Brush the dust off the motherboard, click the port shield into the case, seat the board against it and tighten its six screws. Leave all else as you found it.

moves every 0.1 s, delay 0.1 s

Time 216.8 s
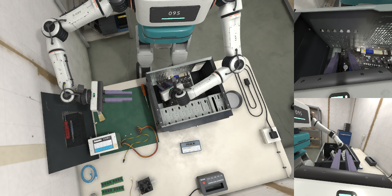C577 R483687300599514504504500400017e398666369 L521758336464579549583503556038e608695343

L502496493500482499500
L502496493500482499500
L502497494501482499500
L502497494501482499500
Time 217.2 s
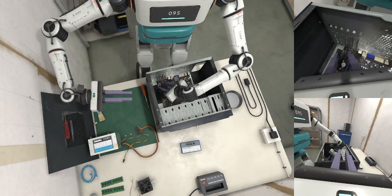C577 R483687300599514504504500400017e398666369 L522757333453580538565501576038e617695347

L502497493500483499500
L501498493500483499500
L499500493501482499540
L497502493501482500540
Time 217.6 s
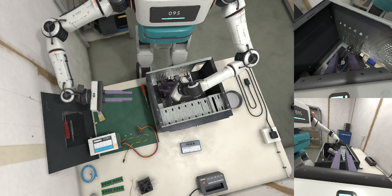C577 R483687300599514504504500400017e398666369 L523756330446581525542500591038e624695351

L494504494501482500540
L491505494501482501540
L490507493502483501540
L490509493502483501540
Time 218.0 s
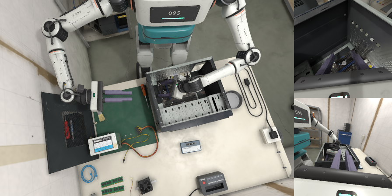C577 R483687300599514504504500400017e398666369 L519758327441580511516498599078e626697354

L490508493501482501540
L491508495501484501540
L492508496501486501540
L494509500501492501524
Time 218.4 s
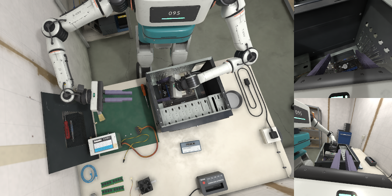C577 R483687300599514504504500400017e398666369 L515762324439579498491496600122e625701357

L497510504500497500500
L500510504
L500508504
L500506502
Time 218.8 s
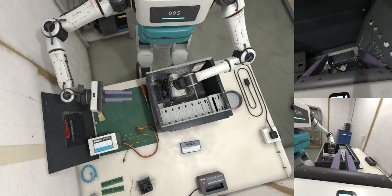C577 R483687300599514504504500400017e398666369 L515766326439579496489496599128e624703358

L500505501
hold
hold
hold
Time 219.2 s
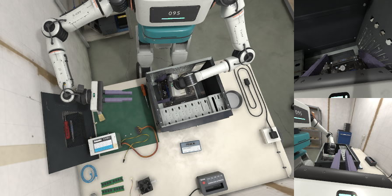C577 R483687300599514504504500400017e398666369 L515767326439579496489496599128e624704359

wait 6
L502501500
L503501501
L503501501
L503500501
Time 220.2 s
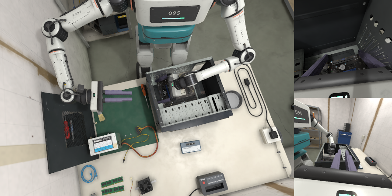C577 R483687300599514504504500400017e398666369 L516768326439579496489496599128e625704359

L503500501
L503500501
L504501501
L504501501
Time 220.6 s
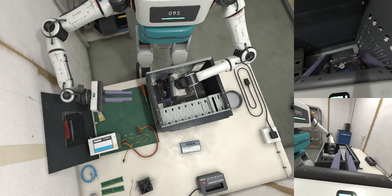C577 R483687300599514504504500400017e398666369 L517767327438579496489496599128e626703360

L504501501
L504501501
L505501501
L506502501
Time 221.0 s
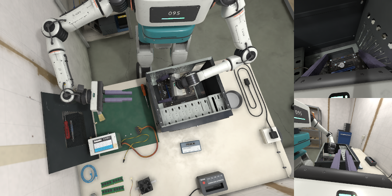C577 R482687300599514504504500400017e398666369 L518767327438578497490496599128e627703360

L505502501
hold
hold
hold
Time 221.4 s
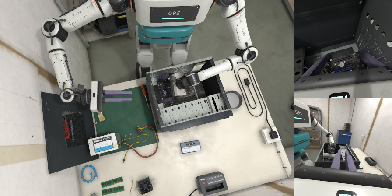C577 R482687300599514504504500400017e398666369 L518767327438578497490496599128e628703360

L505502501501498499500
hold
hold
L504503500
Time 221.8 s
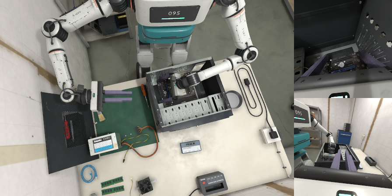C577 R482687300599514504504500400017e398666369 L518767327437578497490496599128e628703361

hold
hold
hold
hold
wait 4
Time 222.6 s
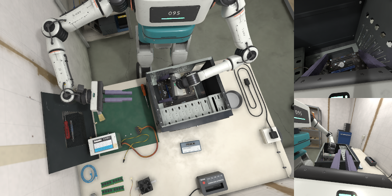C577 R483687300599514504504500400017e398666369 L518767327438578496490497599128e628703361

hold
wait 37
L502502500
L499501499
L497499499501500497500
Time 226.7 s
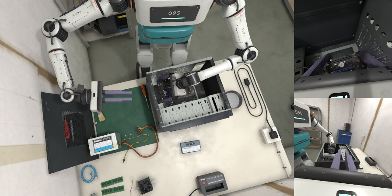C577 R483687300599514504504500400017e398666369 L518767327438578496489496599128e627703360

L495496499500502495500
L493493499499504494500
L494493500498504494500
L493492500498505494500
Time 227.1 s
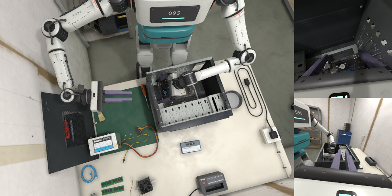C577 R483687300599514504504500400017e398666369 L516765326445583498494498600127e623701355

L493492500499505494500
L495494501500503496500
L497497501
L498499502500500500500
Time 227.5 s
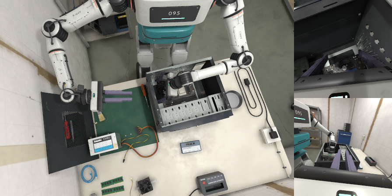C577 R483687300599514504504500400017e398666369 L514763326450587500499500600127e619699351

hold
hold
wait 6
L499499502500500500497
hold
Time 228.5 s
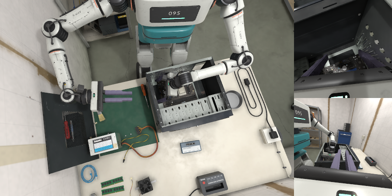C577 R483687300599514504504500400017e398666369 L514762326450587499500501600127e619699351

hold
L499500502501499500496
hold
L499500500500500500497
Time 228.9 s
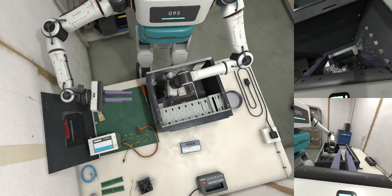C577 R483687300599514504504500400017e398666369 L514762327450587499499500600123e618699351

hold
L500500499500500500497
hold
L500500500500500500497
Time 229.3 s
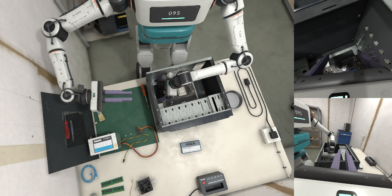C577 R483687300599514504504500400017e398666369 L514762326450587500499500600117e618699351

hold
L500500500500500500497
hold
L500500500500500500497
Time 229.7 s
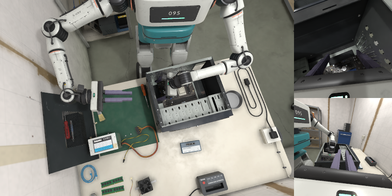C577 R483687300599514504504500400017e398666369 L514762326450587500499500600111e618699351

hold
L500500500500500500497
hold
L500500500500500500497
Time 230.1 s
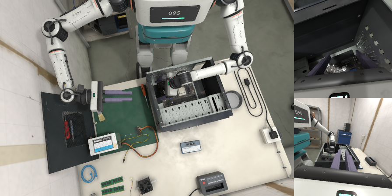C577 R483687300599514504504500400017e398666369 L514762326450587500499500600105e618699351

hold
L500500500500500500497
hold
L500500500500500500497
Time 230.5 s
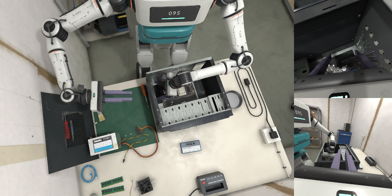C577 R483687300599514504504500400017e398666369 L514762326450587500499500600099e618699351

hold
L500500500500500500497
hold
L500500500500500500497
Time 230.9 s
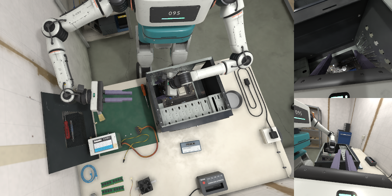C577 R483687300599514504504500400017e398666369 L514762326450587500499500600093e618699351

hold
L500500500500500500497
hold
L500500500500500500497
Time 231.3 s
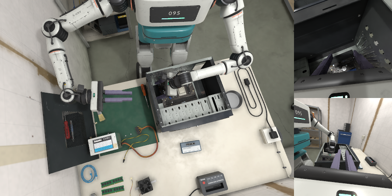C577 R483687300599514504504500400017e398666369 L514762326450587500499500600087e618699351

hold
L500500500500500500497
hold
L500500500500500500497
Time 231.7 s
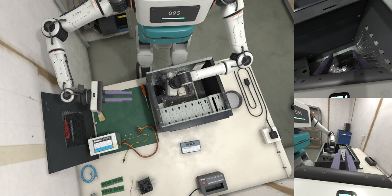C577 R483687300599514504504500400017e398666369 L514762326450587500499500600078e618699351

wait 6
L500500500500500500497
L500500500500500500496
hold
hold
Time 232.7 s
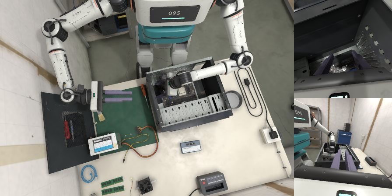C577 R483687300599514504504500400017e398666369 L514762326450587500499500600074e618699351

L500500500500500500497
hold
L500500500500500500497
hold
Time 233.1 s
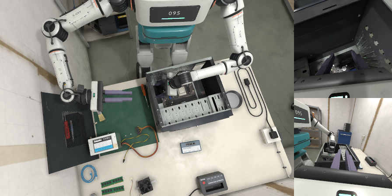C577 R483687300599514504504500400017e398666369 L514762326450587500499500600068e618699351

L500500500500500500497
hold
L500500500500500500497
hold
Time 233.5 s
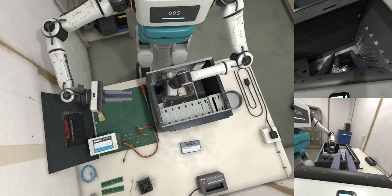C577 R483687300599514504504500400017e398666369 L514762326450587500499500600062e618699351

L500500500500500500497
hold
L500500500500500500497
hold
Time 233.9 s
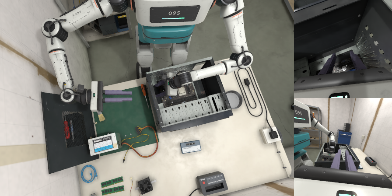C577 R483687300599514504504500400017e398666369 L514762326450587500499500600056e618699351

L500500500500500500497
hold
L500500500500500500497
hold
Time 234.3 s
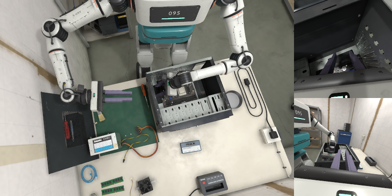C577 R483687300599514504504500400017e398666369 L514762326450587500499500600050e618699351

L500500500500500500497
hold
L500500500500500500497
hold
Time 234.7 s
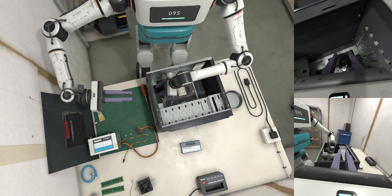C577 R483687300599514504504500400017e398666369 L514762326450587500499500600044e618699351

L500500500500500500497
hold
L500500500500500500497
hold
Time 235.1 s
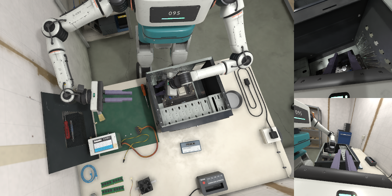C577 R483687300599514504504500400017e398666369 L514762326450587500499500600038e618699351

L500500500500500500497
hold
L500500500500500500497
hold
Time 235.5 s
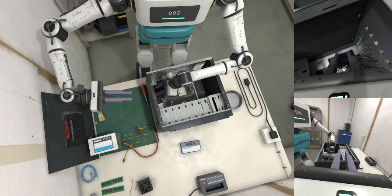C577 R483687300599514504504500400017e398666369 L514762326450587500499500600032e618699351

L500500500500500500497
hold
L500500500500500500497
hold
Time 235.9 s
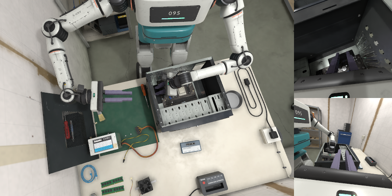C577 R483687300599514504504500400017e398666369 L514762326450587500499500600026e618699351

L500500500500500500497
hold
L500500500500500500497
hold
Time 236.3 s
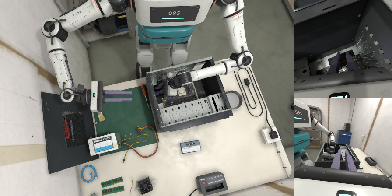C577 R483687300599514504504500400017e398666369 L514762326450587500499500600020e618699351

L500500500500500500497
hold
L500500500500500500497
hold
